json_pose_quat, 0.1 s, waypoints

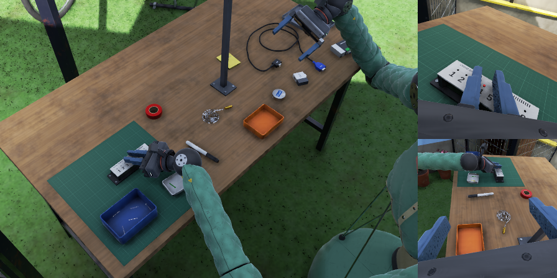R 474 -465 1055, 74 55 -39, 67 -68 31, 110. L 972 -177 819, 91 -28 -29, -29 -96 0, 17. Camera 711 570 1906, 1 -61 -80, -100 -3 1
{"right": {"position": [0.474, -0.465, 1.055], "rotation": [0.082, -0.735, -0.394, -0.545], "gripper": 0.110}, "left": {"position": [0.972, -0.177, 0.819], "rotation": [0.088, 0.795, -0.119, 0.588], "gripper": 0.017}}

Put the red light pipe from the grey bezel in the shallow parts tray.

{"right": {"position": [0.474, -0.466, 1.055], "rotation": [0.081, -0.735, -0.395, -0.545]}, "left": {"position": [0.972, -0.176, 0.816], "gripper": 0.013}}
